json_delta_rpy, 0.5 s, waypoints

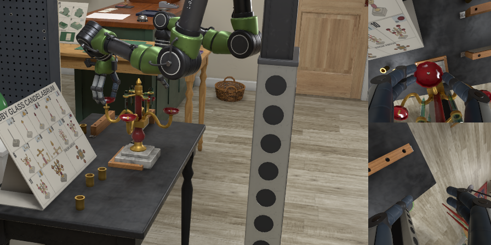R 306 -350 961, -22 -42 -88, -35 -81 47, 65, tips 0 -42 146, 12 40 146, -12 40 147. L 454 -4 962, -2 -1 -100, -32 -95 1, 47, tips 0 32 145, 12 -32 147, -12 -32 146. Base. Camera -165 1730 1491, 19 -93 -32, -98 -21 3

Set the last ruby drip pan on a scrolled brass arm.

{"right": {"position": {"x": -0.3, "y": 0.5, "z": -0.2}, "rotation": {"roll": -0.2, "pitch": -0.3, "yaw": -0.1}, "grip": 0.52, "thumb": {"thumb_x": 0.0, "thumb_y": -0.6, "thumb_z": 0.0}, "index": {"index_x": 0.0, "index_y": 0.3, "index_z": 0.0}, "middle": {"middle_x": 0.0, "middle_y": 0.3, "middle_z": 0.0}}, "left": {"position": {"x": 2.7, "y": -1.2, "z": -1.0}, "rotation": {"roll": -0.1, "pitch": -0.2, "yaw": 0.0}, "grip": 0.26, "thumb": {"thumb_x": 0.0, "thumb_y": -9.3, "thumb_z": -1.7}, "index": {"index_x": 0.0, "index_y": 7.8, "index_z": -1.1}, "middle": {"middle_x": 0.0, "middle_y": 8.3, "middle_z": -1.3}}, "base": {"forward": 0.4, "left": 0.0, "turn_left": 0.0}}
